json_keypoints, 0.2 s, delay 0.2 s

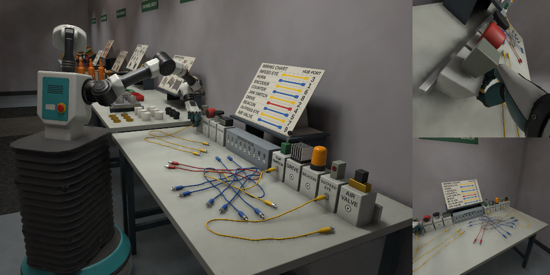R 446 -531 53, -2 3 -100, -77 -64 -1, 9, tips 14 36 123, 23 60 125, 6 61 125, -10 43 56, -22 42 51. Base. Camera -1296 -1002 522, 93 21 -29, 23 -97 3
{"arm": {"points": [448.3, -534.6, 172.7, 457.5, -522.1, 52.8, 435.4, -540.7, 52.7], "thumb": [13.9, 36.5, 122.8], "index": [23.3, 60.2, 125.0], "middle": [5.6, 60.6, 124.6], "ring": [-10.5, 42.8, 55.9], "little": [-21.9, 41.5, 50.8]}, "base": [0.0, 0.0, 0.000]}

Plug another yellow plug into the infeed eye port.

{"arm": {"points": [454.6, -542.1, 172.3, 461.0, -532.9, 52.4, 445.7, -545.7, 52.2], "thumb": [17.8, 58.5, 113.9], "index": [22.0, 49.1, 121.7], "middle": [5.4, 48.3, 119.5], "ring": [-9.9, 42.3, 55.7], "little": [-21.1, 40.7, 51.4]}, "base": [0.0, -0.1, 0.000]}
